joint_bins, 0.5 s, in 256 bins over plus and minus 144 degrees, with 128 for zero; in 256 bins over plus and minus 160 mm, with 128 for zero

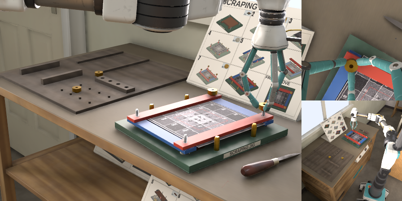R joints 78 69 -76 72 85 -89 -155, 553 -645 75, 0 0 -100, -92 39 0, 21, tips 0 -18 199, 14 8 199, -14 7 199. Torso joints 371. Base. Camera -529 -984 508, 80 49 -36, 52 -85 0

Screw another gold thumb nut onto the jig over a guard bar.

127 128 128 128 128 129 128 8 128 128 128 129 127 128 128 128 128 128 128 128 128
